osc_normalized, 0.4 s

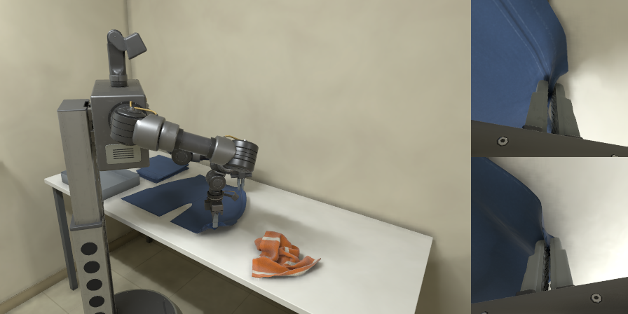R 393 -143 52, 0 0 -100, -9 -100 0, 5. L 625 179 40, 4 2 -100, 98 -17 3, 6. Base. Camera 49 -1354 850, 31 88 -36, 95 -32 4

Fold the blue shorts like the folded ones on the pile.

[-0.063, 0.079, 0.167, 0.002, -0.005, 0.101, 0.88, -0.034, 0.054, 0.106, 0.042, -0.099, -0.091, 0.87, 0.000, 0.000, 0.000]
